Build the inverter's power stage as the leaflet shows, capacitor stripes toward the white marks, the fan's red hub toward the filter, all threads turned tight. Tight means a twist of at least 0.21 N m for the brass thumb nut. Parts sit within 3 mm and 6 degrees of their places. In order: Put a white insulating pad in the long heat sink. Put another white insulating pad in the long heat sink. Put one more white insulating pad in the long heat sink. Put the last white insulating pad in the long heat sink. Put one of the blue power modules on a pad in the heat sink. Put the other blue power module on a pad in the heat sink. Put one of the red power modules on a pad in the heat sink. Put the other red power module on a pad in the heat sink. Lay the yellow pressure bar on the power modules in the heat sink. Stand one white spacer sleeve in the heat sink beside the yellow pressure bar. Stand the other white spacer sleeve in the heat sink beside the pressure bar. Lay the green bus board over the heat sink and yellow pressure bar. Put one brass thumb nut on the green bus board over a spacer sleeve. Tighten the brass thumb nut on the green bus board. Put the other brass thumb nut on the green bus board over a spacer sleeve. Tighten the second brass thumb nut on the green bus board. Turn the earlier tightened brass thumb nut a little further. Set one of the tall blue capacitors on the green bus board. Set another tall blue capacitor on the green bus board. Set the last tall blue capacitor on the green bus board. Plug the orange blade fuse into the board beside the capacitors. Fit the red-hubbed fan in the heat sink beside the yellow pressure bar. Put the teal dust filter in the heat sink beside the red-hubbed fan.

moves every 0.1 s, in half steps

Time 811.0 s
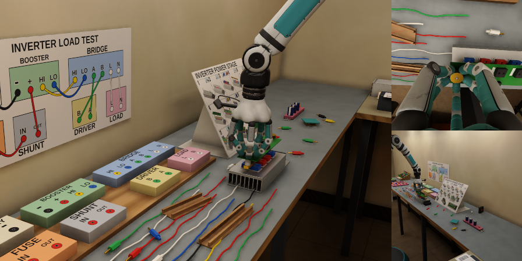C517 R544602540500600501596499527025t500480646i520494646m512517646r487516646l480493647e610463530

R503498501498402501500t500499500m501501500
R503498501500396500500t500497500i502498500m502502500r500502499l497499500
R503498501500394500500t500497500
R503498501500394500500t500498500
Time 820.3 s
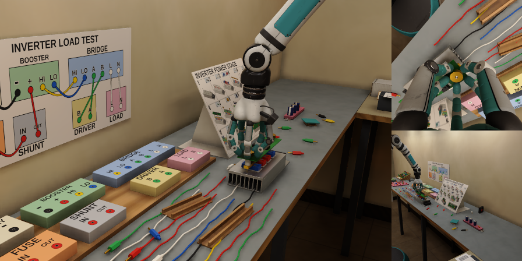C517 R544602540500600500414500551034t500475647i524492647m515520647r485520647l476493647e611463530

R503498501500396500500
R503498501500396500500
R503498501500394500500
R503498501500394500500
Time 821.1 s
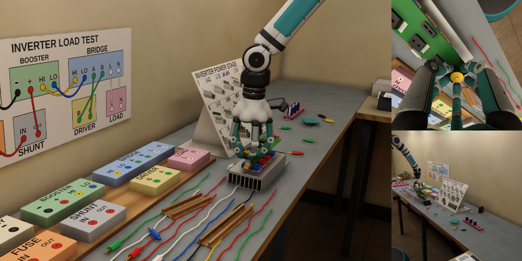C517 R544602540500600500458500409034t500475647i524492647m515520647r485520647l476493647e610463530

R503498501500396500500
R503498501500396500500
R503498501501394502500
R503496501501394502500
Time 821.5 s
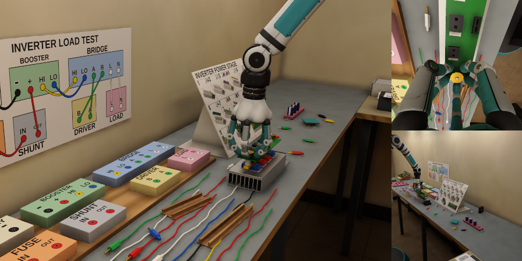C517 R544602540500600500534500406034t500475647i524492647m515520647r485520647l476493647e611463530

R503496501500396500500
R502498499500396500500
R503500501500394500500
R503498501500414500500
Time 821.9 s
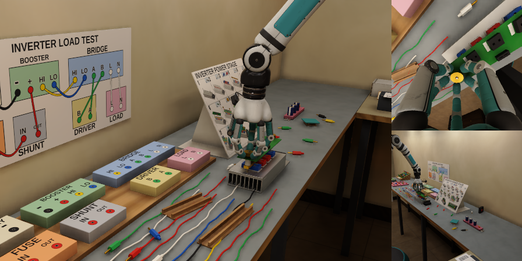C517 R544602540500600500590500456034t500475647i524492647m515520647r485520647l476493647e610463530

R503498501500456500500
hold
hold
hold
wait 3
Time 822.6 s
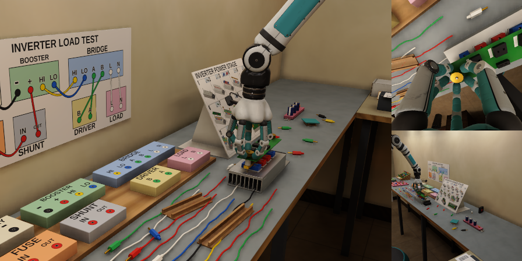C517 R544602540500600500594500467034t500475647i524492647m515520647r485520647l476493647e610463530

hold
R503500501500510500500t500504500i497501500m498497500r502497500l503501500
R503500501500524500500t500506500i495502500m497496500r503496500l505501500
R503500501500538500500t500506500m497495500r503496500l505501500
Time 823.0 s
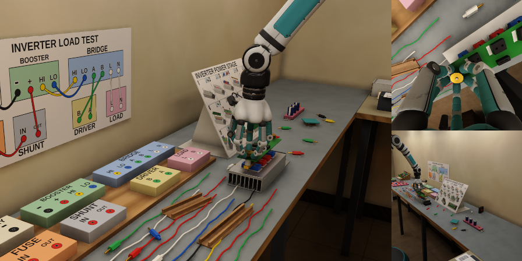C517 R544602540500600500591500459028t500479647i522493647m513518647r487518647l479493647e610463530

R502498499500552500500t500502499i498501499m498498499r502498499l502500499
R503498501500574500500t500504498i494502497m496494497r504494497l506502497
R503498501501592502500t500506496i491503495m494493495r505492495l509503495
R503498501501602502500t500507497i491503496m493493495r505492496l509503496
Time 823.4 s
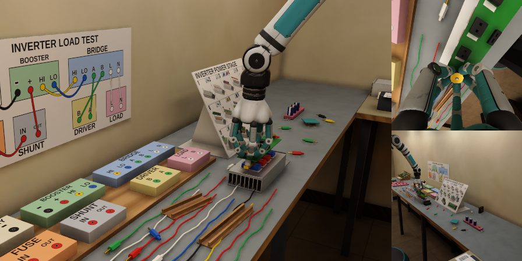C517 R544603540500600500558500419023t500481646i519494646m512516646r489516646l481494646e610463530

R503496501500606500500t500507497i491503496m493492495r506492495l510503495
R503496501500606500500t500507496i490503494m492492494r506491494l511503494
R502498499500606500500
R502496499500606500500i490503495r506491495
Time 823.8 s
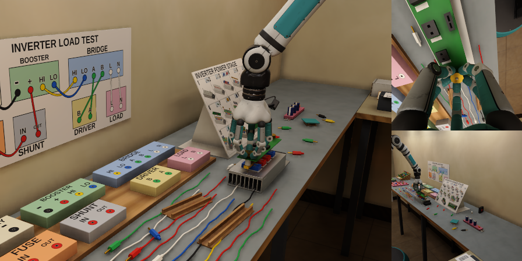C517 R544603540500600500473500404022t500481646i518494645m512515646r489515645l482494646e610463530

R503496501500604500500r506492495
R503496501501604502500
R503496501501606502500
R501496502498606501500
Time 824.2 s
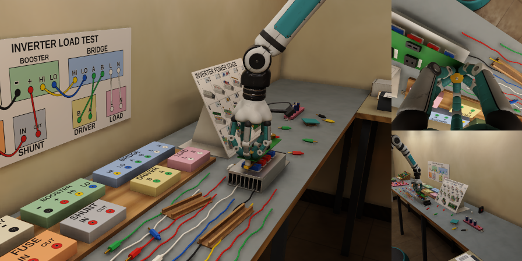C517 R544603540500600500413500451022t500482646i518494646m512515646r489515646l482494646e610463530

R501496502498606501500
R500496500500606500500
R500496500500604500500
R501496502500604500500i490503495m491493495
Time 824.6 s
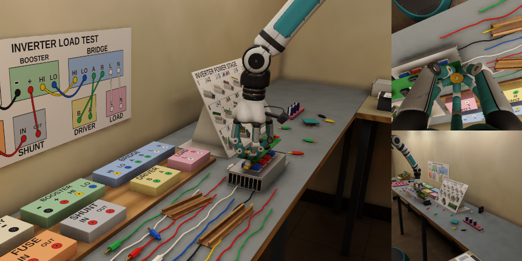C517 R544603540500600500404500527022t500481646i518494646m512515646r489515646l482494646e610463530

R503496501501606502500
R503496501501606502500
R501496502500606500500
R501496502500606500500
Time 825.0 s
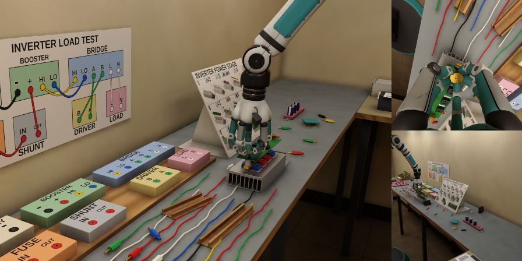C517 R544603540500600500451500587022t500481646i518494646m512515646r489515646l481494646e610463530

R501496502500604500500
R503496501501604502500
R503496501501606502500
R503496501500606500500
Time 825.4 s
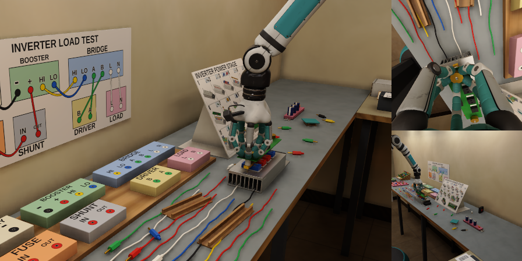C517 R544603540500600500527500596022t500481646i518494646m512515646r489515646l481494646e610463530

R501496502500606500500
R503496501500604500500
R503496501501604502500
R503496501501606502500
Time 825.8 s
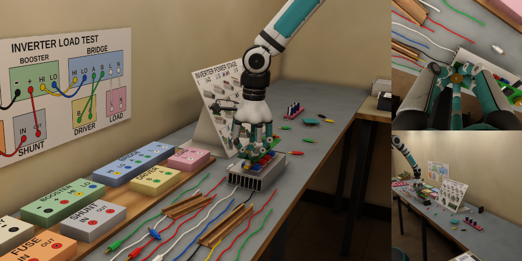C517 R544603540500600500587500549022t500481646i518494646m511515646r489515646l481494646e610463530

R503496501500606500500
R503496501500586500500
R503496501500544500500
Rt500506497i492501496m492495495r505493496l510503495
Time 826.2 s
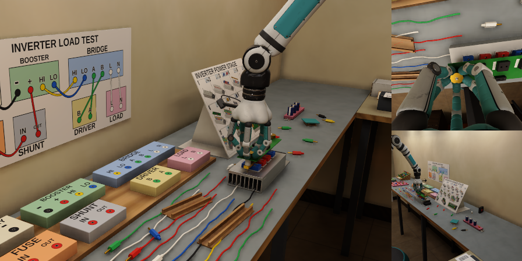C517 R544603540500600500600500502022t500481646i518494646m511515646r489515646l481494646e610463530

Rt500505498i494501497m493496496r504495497l508502496
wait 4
R503494501
hold
hold
R503496501500494500500t500503499i496500498m496497498r503497498l504502498
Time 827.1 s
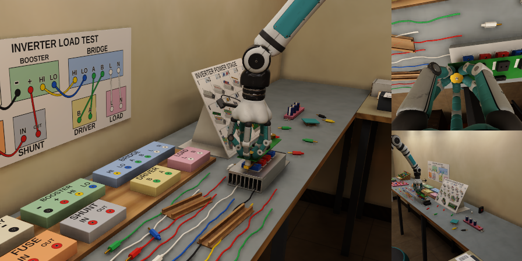C517 R544603540500600500600500503022t500481646i518494646m511516646r488516646l481494646e610463530

R503496501500484500500t500501500i499500500m499500500r500499500l501500500
R503496501500464500500t500499500i501500500m500501500r500501500l499500500
R503496501500444500500m501501500r500501500
R503496501500422500500t500499499i501499499l499500499
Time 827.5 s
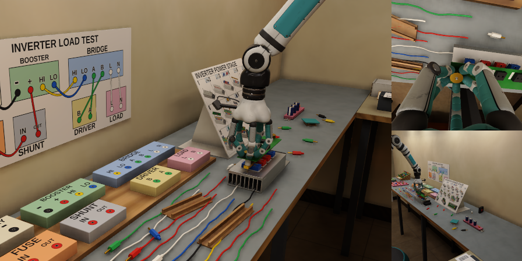C517 R544602540500600500594500535026t500480646i520494646m512517646r486517647l480493646e610463530

R503498501498404501500t500499500i501499500m501501500r500501500
R503498501498396501500t500497500i503499500m502502500r499502499l497499500
R503498501500394500500t500497500i502499500r499502499l498499500
R504498499500394500500l499500500
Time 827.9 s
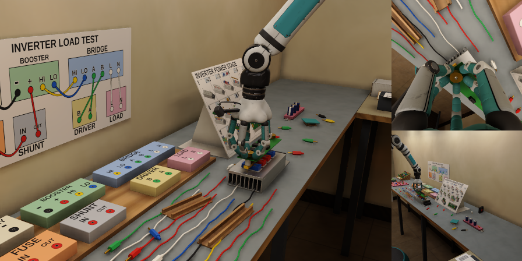C517 R544602540500600500543500590030t500477646i522493646m513519646r486519646l478492646e610463530

R504498499500396500500i501499500m501501500
R503498501500396500500t500499500i501499501r500501501l499500501
R503498501500394500500i502499501m501501500
R503498501500394500500
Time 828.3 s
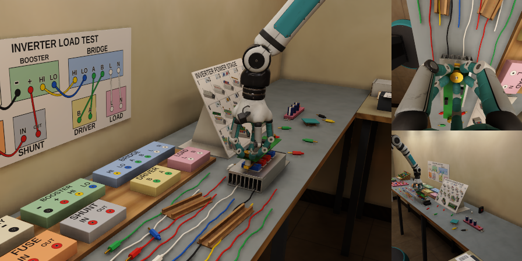C517 R544602540500600500466500594033t500476646i523492646m514520646r486520647l477492647e610463530

R503498501500394500500i501500500
R503498501500394500500
R503498501500396500500
R503498501500396500500
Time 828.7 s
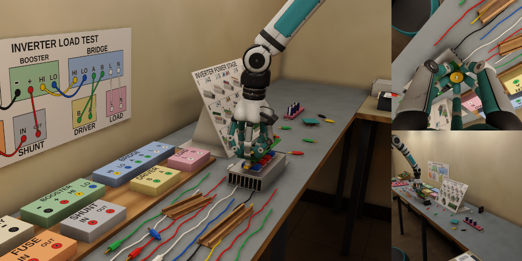C517 R544602540500600500410500543033t500476646i524492646m515520646r486520647l476492647e610463530

R503498501500394500500
R503498501500394500500
R503498501500396500500
R503498501500396500500
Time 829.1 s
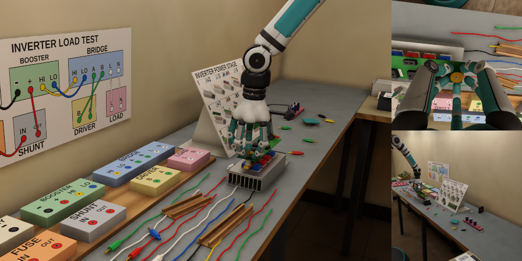C517 R544603540500600500403500475033t500476646i524492646m515520646r486520647l476492647e610463530

R502498499500394500500
R502498499500394500500
R503498501500394500500
R503498501500396500500
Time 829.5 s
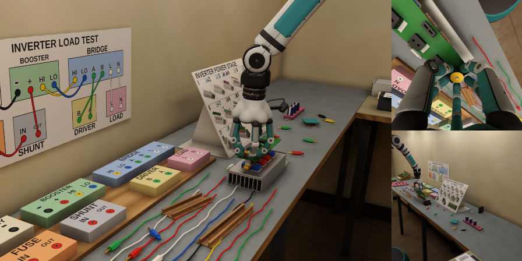C517 R544603540500600500450500414033t500476646i524492646m515520646r486520647l476492647e610463530

R503498501500396500500
R503498501500394500500
R503498501500394500500
R503498501500394500500
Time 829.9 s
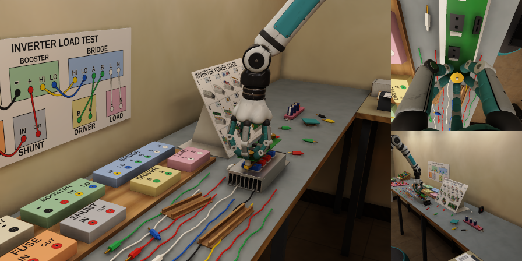C517 R544603540500600500535500406033t500476646i524492646m515520646r486520647l476492647e610463530

R503498501500394500500
R503498501500396500500
R502498499500396500500
R502496499500414500500
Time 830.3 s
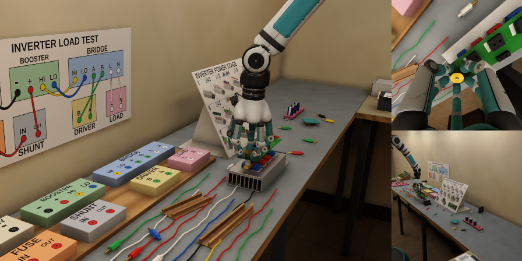C517 R544603540500600500586500450033t500476646i524492646m515520646r486520647l476492647e610463530

R503496501500456500500
hold
hold
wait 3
R503500501
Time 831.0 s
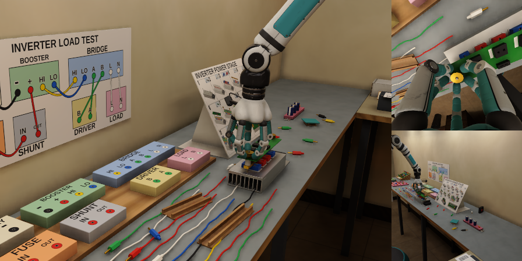C517 R544602540500600500594500467033t500476646i524492646m515520646r486520647l476492647e610463530

hold
hold
hold
R504498499499510503500t500502500i497501500m499498500r502497500l503501500
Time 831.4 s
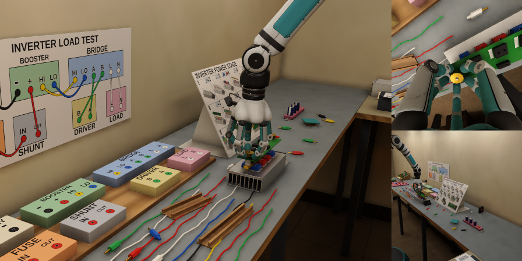C517 R544603540500600500594500467033t500476646i524492646m515520646r486520647l476492647e610463530

R504498499499522503500t500504500i496501500m497496500r503496500l505502500
R503498501500536500500i496501500r503496500l505502500
R503498501500552500500t500504500i495502500m497496500r502497500l504501500
R502498499500574500500t500501499i497501498m499498498r502497498l503501498
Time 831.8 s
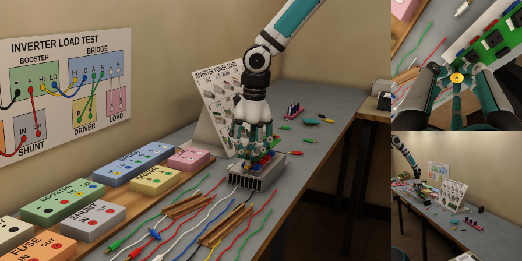C517 R544603540500600500578500438024t500480646i520493647m512516647r488516647l480494647e610463530

R502498499500594500500t500503498i493503496m496495496r505494496l507502496
R503498501500604500500t500506496i489504494m493492494r507491494l512503493
R503496501500606500500t500507497i489504494
R503496501500604500500t500506497r505492495
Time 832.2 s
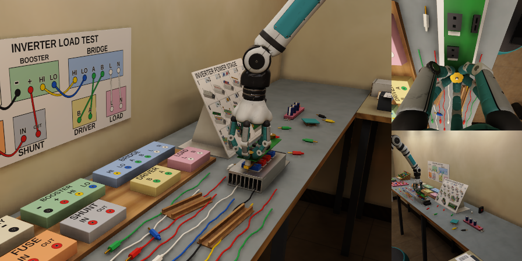C517 R544603540500600500513500401022t500481645i519494646m512515645r489515646l482495646e610463530

R503496501500604500500
R503496501500606500500
R503496501498606501500l511501494
R503496501498606501500
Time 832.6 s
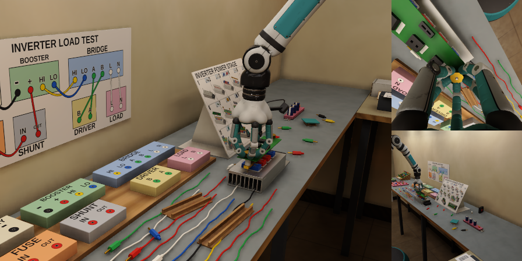C517 R544603540500600500439499421022t500481645i519494646m512515645r489515646l482495646e610463530

R503496501500606500500
R502496499500604500500
R502496499500604500500
R503496501500606500500
